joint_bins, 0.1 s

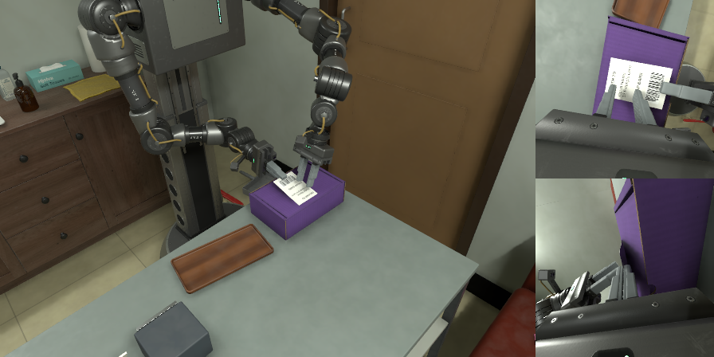R joints 6 -2 -64 84 66 -15 93, 503 -25 884, 98 -5 -20, -20 1 -98, 0. L joints 71 6 -88 61 -65 -4 47, 578 -3 900, 0 -34 -94, -100 5 -2, 30. Torso joints 847. Base. Camera 1193 -676 1609, -60 52 -61, 68 73 -5

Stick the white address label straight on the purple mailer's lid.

128 128 127 128 129 128 128 5 127 127 127 124 130 129 125 70 128 128 128 128
